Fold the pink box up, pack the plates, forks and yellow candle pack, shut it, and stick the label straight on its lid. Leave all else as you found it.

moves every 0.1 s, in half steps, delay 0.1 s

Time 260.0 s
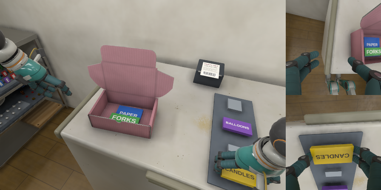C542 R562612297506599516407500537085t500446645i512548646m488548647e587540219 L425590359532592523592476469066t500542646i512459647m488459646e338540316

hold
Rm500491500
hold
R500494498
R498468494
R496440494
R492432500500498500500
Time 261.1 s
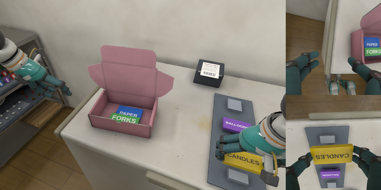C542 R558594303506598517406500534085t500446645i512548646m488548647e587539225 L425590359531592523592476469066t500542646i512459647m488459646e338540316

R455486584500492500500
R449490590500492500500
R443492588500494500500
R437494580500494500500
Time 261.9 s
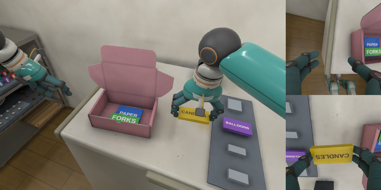C542 R533591334504599516403500526085t500446645i512548646m488548647e576549264 L425590359531592523592476469066t500542646i512459647m488459646e338541316

R403498534
R399498530
R395500528
R395498526
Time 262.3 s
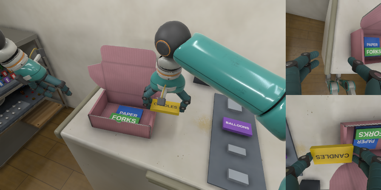C542 R512590341504598517403499525085t500446645i512548646m488548647e564550280 L425590359531592523592476469066t500542646i512459647m488459646e338540316

R395500526
R399500526
R403504530
R432518544
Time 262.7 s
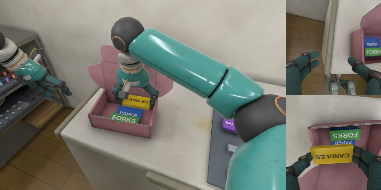C542 R490590347504598517403500525085t500446645i512548646m488548647e548550293 L425590359531592523592476469066t500542646i512459647m488459646e338540316

R464532553
R489524536
R498510512
hold
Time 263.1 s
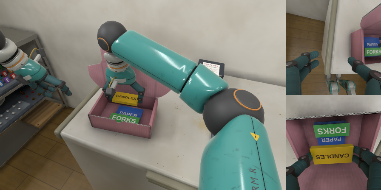C542 R483595356504598517403499525085t500446645i512548646m488548647e536551298 L425590359531592523592476469066t500542646i512459647m488459646e338540316

hold
R500532506e502508500
R502566510
R502572510
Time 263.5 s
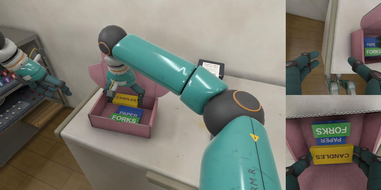C542 R483602357504598517403499525085t500446645i512548646m488548647e536554298 L425590359531592523592476469066t500542646i512459647m488459646e338541316

R502556506
R500540502
R500528500t500508501i500493500m500494500
R500516502t500503500i500498500m500498500
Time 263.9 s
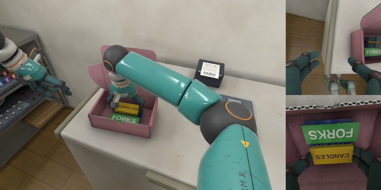C542 R483612357504598517403499525085t500446645i512548646m488548647e536559298 L425590359532592523592476469066t500542646i512459647m488459646e338540316

Rt500499500i500501500m500501500
Rt500498500i500502500m500502500
Rt500497500i500503500m500503500
Rt500496500i500504500m500504500
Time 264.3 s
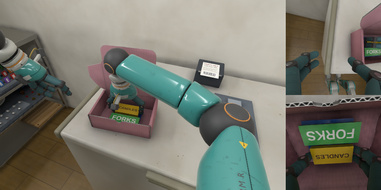C542 R483613358504598517403499525090t500444645i512550646m488551647e536560298 L425590359532592523592476469066t500542646i512459647m488459646e338540316

Rt500491500i500511500m500511500
Rt500494500
Rt500497500
Ri500503500
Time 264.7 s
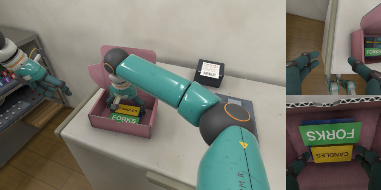C542 R483612358504598517403499525107t500437645i512561647m488561647e536560298 L425590359532592523592476469066t500542646i512459647m488459646e338540316

hold
hold
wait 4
R498456492 L508488506506514502500t500492500i500508500m500508500
R499414484t500506500i500496500m500496500 L518478511512526506500t500499500i500501500m500501500
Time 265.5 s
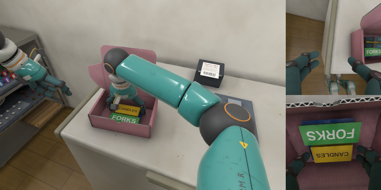C542 R483612357504598517403499525108t500437645i512562647m488561647e536560298 L425590359532592523592476468066t500542646i512459647m488459646e338540316

R503400480502496498500t500514500i500488500m500488500 L522472513514532509500t500494499i500505499m500505500
R513414476502490498500i500488500m500488500 L521472515514532509500t500495500i500505500m500505500
R525424475504482496500i500488500m500488500 L521472515514532509500m500505500
R537436471506476496500t500504500i500488500m500488500 L520474513514532509500t500495500i500505500m500505500
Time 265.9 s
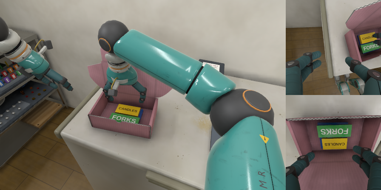C542 R485592353504598519402500520085t500449645i512551647m488550647e539551297 L430584362532591525583486446052t500535645i512466646m488465646e341542320

R545444468506470496500t500503500i500488500m500488500e553468470 L520472513514532509500t500499500i500501500m500501500
R551450468508466494500t500505500i500488500m500488500 L522472513514532509500t500494498i500505499m500505499
R553454470510466494500t500508500i500488500m500488500 L521472515514530509500t500498500i500503500m500503500
R551460474508466494500t500509500i500495500m500495500 L521474515514532509500t500496500i500503500m500503500
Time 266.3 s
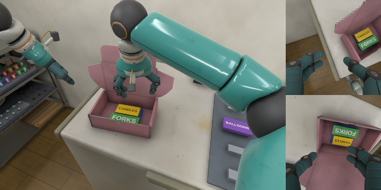C542 R494580346502596526400503497066t500454645i512537647m488537647e550544291 L434578365532591527568498427044t500530645i512470646m488470646e346542324

R549464482508466494500t500510500i500495500m500495500 L521472515514532507500t500501501i500500501
R544468490508466494500t500512500i500496500m500497500 L520474513514532507500
R542474496508466494500t500502500m500496500 L520474513514532509500t500501500
R540480503510466494500t500502500m500498500 L519472515514532509500
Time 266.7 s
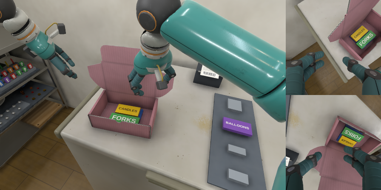C542 R506571343498594533405509469047t500467646i512530647m488530647e562542281 L439571368534590529546511412042t500530645i512470647m488471646e352542328

R538486509510466494500t500502500 L521474515514530509500
R536488513510464494500t500507499i500496499m500497499 L521476515514530509500
R536488513510464494500t500501500i500499500m500499500 L526482513512528506500
R538488513508466494500t500503499i500497499m500497499 L528488513510522504500
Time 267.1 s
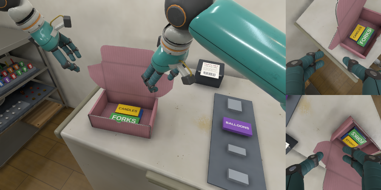C542 R513568345492592539417516447041t500470645i512528646m488528646e568543275 L444566371535589530524522405042t500530645i512470647m488471646e357541331

R538490513508466494500t500500501i500502500m500501500 L532500513506514504500
R533490515510466496500 L536508513504508502500
R527494517508470496500 L524508509
R517498521506476496500
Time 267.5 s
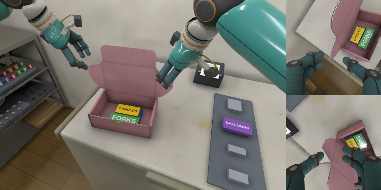C542 R520566348486590542431521431042t500470646i512529646m488528646e571544271 L451566373536589530516526405042t500530645i512470647m488471646e362542334

R497506524506484496500e496500506
R485514525504490498500 Le496496500
R489510518 L500500500
hold
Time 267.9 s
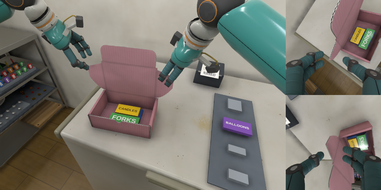C542 R519568353483589543439525425042t500470646i512529646m488529646e571544272 L451566374536588530517526405042t500530645i512470647m488471646e363542334

hold
hold
R498508506t500505499i500496500m500497500 L504510502t500496500i500505499m500504500
R496518512t500506499i500490500m500491500 L508520504t500490500i500506499m500509500
R495524514t500506499m500496500 L510524506t500495500m500504500
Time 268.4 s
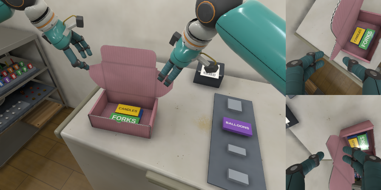C542 R519569354483588543439525425041t500471646i512529646m488528646e570545273 L451567374536588530517526405041t500529645i512471647m488472646e363542334

R495522514t500505500i500496500m500496500 L510522506t500495500i500505500m500504500
R495522514t500504500i500497500m500496500 L510524506t500497500i500504500m500504500
R495522514t500501500i500499500m500499500 L510524506i500504500
R495522514t500504499i500496499m500497499 L510524506t500498500i500501500m500501500
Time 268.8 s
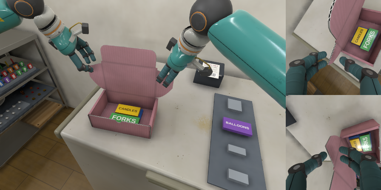C542 R518574357483588543439525425027t500478645i512521646m488522646e569547275 L453572375536588530517526405027t500522645i512478646m488478646e364544335

R495520514t500504500i500496500m500496500 L510522506t500494498i500504499m500504499
R498512508 L506514504t500496500i500504500m500504500
R500504502500502500500t500503501i500497501m500497501 L502504500500498500500t500496500
Rt500504501i500496501m500496501 L500500498500496500500t500498501i500503501m500503501
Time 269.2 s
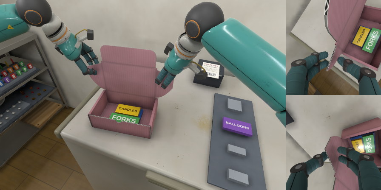C542 R517578360483589543439525425019t500481645i512517646m488518646e568549276 L455577376536588530517526405018t500517644i512481646m488482646e365547336

R500500498498502502500t500504500i500495500m500496500 L500498498498496500500t500497501i500504501m500504501
R498500498498504502500t500505500i500494500m500495500 Lt500496500i500504500m500505500
Rt500506500i500494500m500494500 L500500498498498500500t500495500i500505500m500506500
R498500498498504500500i500495500m500495500 L500500498498496500500t500495500i500506500m500506500
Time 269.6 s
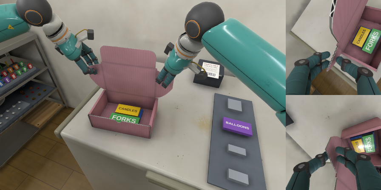C542 R517578359483589543437524426011t500485646i512512647m488514647e568549276 L455577376535589530519525405011t500514646i512485647m488486647e366546336

R498500498498506502500t500500499i500494500m500499500 L500500496498492498500t500501500i500505500m500501500
R496500494496516506500t500504498i500498499m500497499 L500500494494484498500t500501500i500506500
R494500490492524508500t500508496i500496497m500494497 L500500488490476498500i500506500
R492498490490530510500t500512495i500494496m500491496 L503500486486470495500t500496499i500502499m500505498
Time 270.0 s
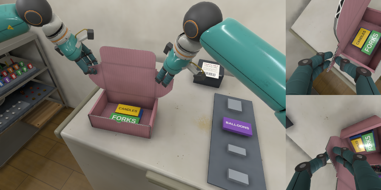C542 R517578358484589542432521430005t500487646i512506647m488512647e567549277 L455577375534589530525522406006t500512646i512491647m488488648e366546336

R490498490490534512500 L503500484486466495500t500492497i500503498m500508497
R488498490490536512500m500490496 L505500484486466493500t500491497i500503498m500510497
R486498489491534514500i500498499 L507500484486466493500i500503498m500511496
R484500489493534514500 L509500486486466491500t500493497i500503498m500512495
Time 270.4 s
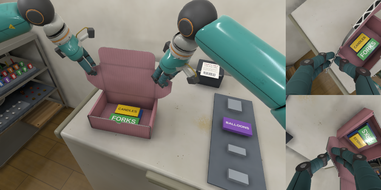C542 R515578356487591539416510447001t500490645i512503644m488512647e566548278 L455577372530591529548512413001t500509645i512495646m488487648e368546337

R484500491493534514500 L511498486486466489500t500493497i500504498m500514495e508492502
R482500495495534514500 L513498486488464490500i500505498
R482500495495536514500 L512498488490464490500m500512496
R484498495497536514500i500496499m500495498 L514498489492466490500i500506497m500510496
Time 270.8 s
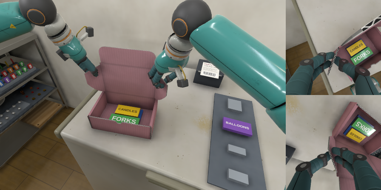C542 R512578354488592538404499473000t500490645i512504644m488508646e565549279 L457577369528592527571499430000t500508645i512495645m488490647e370545338

R484500497499536514500e496496504 L512498490492464488500
R484502499499534514500i500495498e496496504 L512498490494464488500
R484500499500534512500 L514500493494464488500
R484500499502534512500m500497499 L516500495496464488500
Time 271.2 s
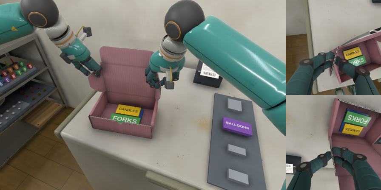C542 R510577354489591539401490496000t500490645i512504645m488507645e565549280 L459577367528591530585491449000t500509645i512495645m488491646e371545338

R484500501504534512500i500494497 L516500495496466488500t500492496m500507497
R484502503504534512500m500498499 L514498495498466488500
R484502501506532512500 L512500494500468488500
R488506500510524508500 L510504494504476488500
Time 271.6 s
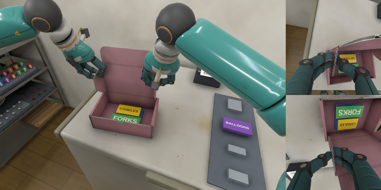C542 R507577354492590543404481521000t500490645i512505645m488507645e563549281 L461577366527590534595482473000t500509645i512494645m488491646e373546339

R492512498514514507500 L506508492508486488500
R494516496516506505500 L504512492512494488500
R496518496518502503500i500492496 L504516494516498489500
R496524498520500501500 L502522496516500489500i500508496m500506498
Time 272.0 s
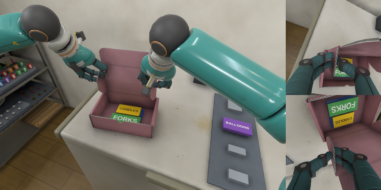C542 R506578353494585552409474532000t500490644i512506645m488507645e565552279 L462578365529586543596475484000t500509645i512494645m488492646e372547338

R498528500520498501500 L502526498516502489500
R500532500520496501500 L502530500518504491500
R500534500520494501500t500507497i500490495 L502534500518506491500
R500532502520492499500 L500532500516508491500
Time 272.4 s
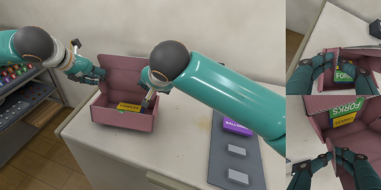C542 R505582353493576564409469527000t500491644i512506645m488507645e569556275 L462581364536577553593470480000t500509645i512494644m488492646e367551337

R500528502518490497500 L500530500516510493500
R502526502514486495500 L500528502514514499500
R504524502512482492500 L498526504514518503500
R506522504510480492500 L496526504512520504500i500506498m500506498
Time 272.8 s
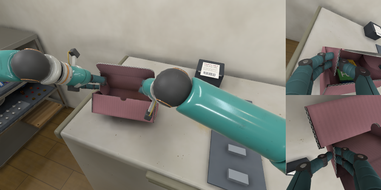C542 R506587353490568573407468517000t500491644i512506645m488507645e573562270 L462586365543568559590468471000t500509645i512494644m488491646e362555335

R506524502508482492500 L496526504510520504500
R504520504504488494500 L498524504506512502500i500506499m500503500
Rt500506498i500489494
hold
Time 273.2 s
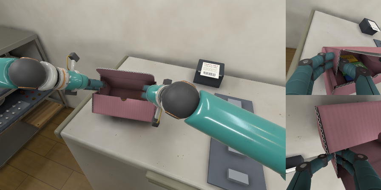C542 R507590353485563576404472504000t500491643i512506645m488508645e575564265 L461588365550563560586472458000t500510645i512495644m488494645e357556332

hold
Lt500489495m500501500 B496500500
B484499500
B471497500
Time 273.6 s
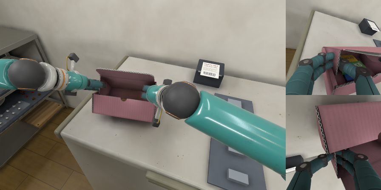C542 R507590352485563576404471504000t500491643i512506645m488508645e575564265 L461588365550563560586472458000t500510645i512495644m488494645e357556332

L498512498 B466497500
L500506500500502502500m500504498 B474498500
B489499500
Rt500506498i500488494m500499500
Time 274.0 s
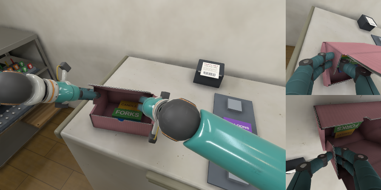C542 R504590340485563576404472505000t500491644i512506645m488508645e572564253 L458589352549563560586473458000t500510645i512495645m488491647e354556320

hold
hold
hold
hold
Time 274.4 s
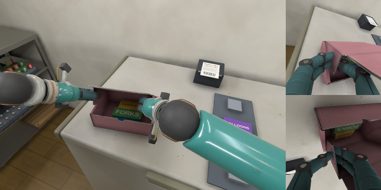C542 R504591341485564576404472505000t500490644i512505645m488508646e572564253 L458590353549564559586473458000t500510645i512495645m488491646e354556320

hold
R504500500500500500500t500504499i500493497 L500500500500500500500
R508498498t500501500i500498499m500499500
R510496494t500499500i500501500m500501500
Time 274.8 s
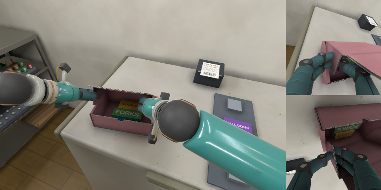C542 R504591341485564576404472505000t500490644i512505645m488508646e572564253 L458590353549563560586473458000t500510645i512495645m488491646e354556320

R506494490
R505490482498500502500t500498500i500501500m500501500
R503488476496500506500t500499500i500499499m500498499
R505490472494502510500t500494500i500507499m500505499
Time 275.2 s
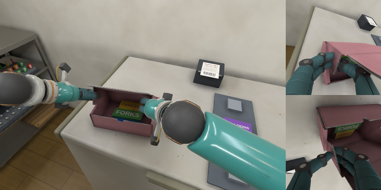C542 R505589338484564575405470505005t500489645i512509646m488512647e574562250 L458590353549563560586473458000t500510645i512495644m488491646e354556320

R509492474491502514500t500496500i500505499m500503498
R521498479487504520500t500488500i500515499m500512498
R529502483483504527500t500494501i500508500m500504499
R537504485481504531500t500488501i500514499m500509498
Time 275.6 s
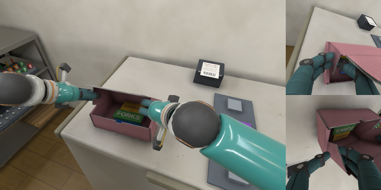C542 R507588333479567571408462508021t500483645i512519646m488522647e577561246 L458589353550563559586472457000t500510645i512496644m488492646e354556320

R538504487479504531500t500493501
R540504489479506531500t500486500i500514498m500506497 Li500502499m500501500
R538502491481506533500t500492500i500508498m500497497 Li500499500m500505498
R534498495481506535500t500491500i500509499m500496498 Lt500485494i500501500
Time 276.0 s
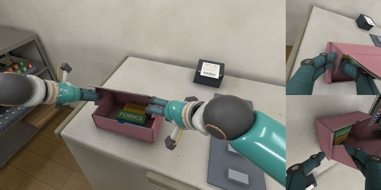C542 R513590330464571561420443520057t500468646i512538646m488547646e580560237 L459589352551563559585472456002t500516647i512499643m488495645e355557320

R530494503481506535500t500494500i500504500m500490499 Li500501500
R526492509483506535500t500496500i500498501m500486499
R522492507489506526500i500495501m500483499
Ri500495501m500480499
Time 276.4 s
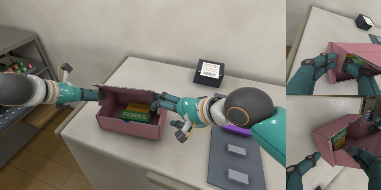C542 R515590331451570552433432530068t500462646i512543645m488551645e580561237 L460589352551563559585472456006t500522649i512499643m488499643e355557320

Rm500493501 Lt500490496
R500500500m500501502 Lt500491496i500502499
R500500500500500500500
R500500502498500504500m500503501
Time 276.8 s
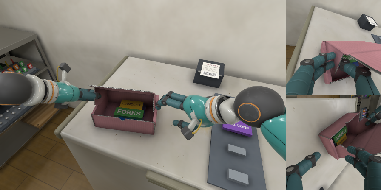C542 R517589331449568552438429532058t500461646i512538646m488535646e581561235 L458590353549564559586473458000t500513646i512497644m488496644e354556320

R502498506494502512500t500499500i500501501m500503501
R504498510489502522500i500501500m500502500
R504498512483502527500t500498500i500501500m500502500
R503498514481504531500
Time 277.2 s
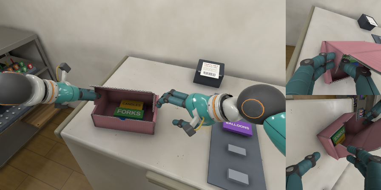C542 R518589332444566550444425536061t500461646i512539647m488538647e580563236 L458590353549564559586473458000t500513646i512497644m488496644e354556320

R505496516481504531500t500498500i500501500
R505498514481504531500t500498500i500502500m500502500
R505496514481504531500 Lt500492497
R505498514479504531500t500498500i500502500m500502500
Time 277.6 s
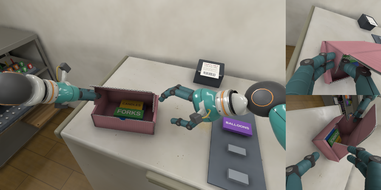C542 R518588335431558543463421549064t500459646i512540647m488539647e578568239 L458590353549564559586473458000t500513646i512497644m488496644e354556320

R505498514479504533500m500502500
R505498514481506533500t500498500i500502500
R505498514481506531500t500499500
R504500510485502521500i500501500
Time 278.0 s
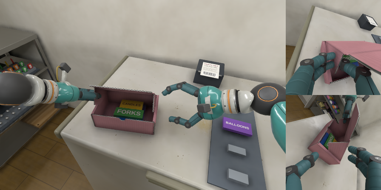C542 R519587338420546538485423561067t500457646i512541647m488542647e576573243 L458590353549564559586473458000t500513646i512497644m488496644e354556320

hold
R500498500500500502500
hold
Li500503499m500504499
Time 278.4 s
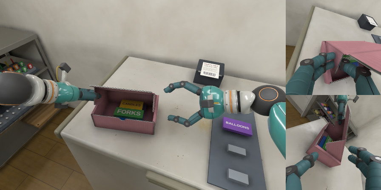C542 R520587339416540536493426566068t500457646i512542647m488542647e574575245 L458590353549564559586473458000t500513646i512497644m488496644e354556320

R484506507 Lt500486494i500508497m500509496
R461512519500496500500e485502525 Lt500478489i500513493m500515492
R447514524500494500500 Li500513493
R451512524500494500500 Lt500477488i500514493m500515492
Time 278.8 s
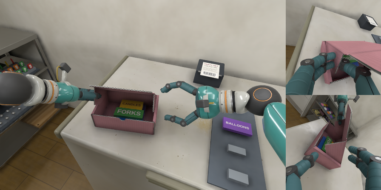C542 R516588341415540535492426566068t500457646i512542647m488542647e573576247 L458590353549564559586473458000t500512646i512498644m488497644e354556320

R459514521 Lt500474486i500516491m500517491
R467512519 Lt500472484i500518490m500519489
R476512513 Lt500470482i500519489m500521488
R486516507 Lt500473484i500517490m500519489
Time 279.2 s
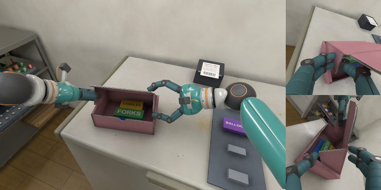C542 R507591345414540532490426566068t500457646i512542647m488542647e568578254 L458590353549564560587473458000t500512646i512498644m488497644e354556320

R494520504 L498500500t500487494i500508496m500509496
R500522502 Lt500501500i500499500m500499500
R502522502t500497500 L496498502t500502500i500498500m500498500
Rt500494500 L494498502t500499500i500499500m500499500
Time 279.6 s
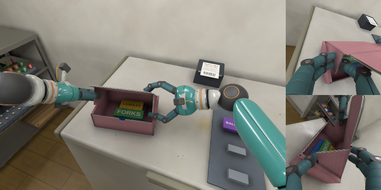C542 R505593346414539532491426566063t500462645i512542647m488542647e567579255 L457590353549564560586473458000t500514647i512498644m488496644e353556320

Rt500492500 L494500504t500500499i500499500m500499500
Rt500490500 L494500504i500498500m500498500
Rt500489501 L494498500t500506498i500488501m500489501
Rt500488501 L496494496t500500498i500493502m500494502
